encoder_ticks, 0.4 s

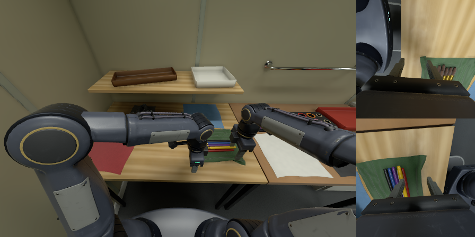R joints -1 3 2 109 -21 70 -80, 365 -266 66, -1 0 -100, -100 0 1, 60. L joints -40 30 16 100 -20 70 -24, 310 -67 61, 0 0 -100, 100 0 0, 60. Torso joints 309. Base. Head 0 42. Camera 55 -1 549, 74 0 -67, 0 -100 0
2042,2082,2067,3292,1806,2849,1136,60,1593,2387,2234,3183,1815,2845,1770,60,309,0,0,2048,2047,2527

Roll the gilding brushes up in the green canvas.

2007,2171,2091,3219,1805,2862,1198,50,1613,2384,2228,3165,1813,2860,1740,50,309,0,0,2048,2047,2528
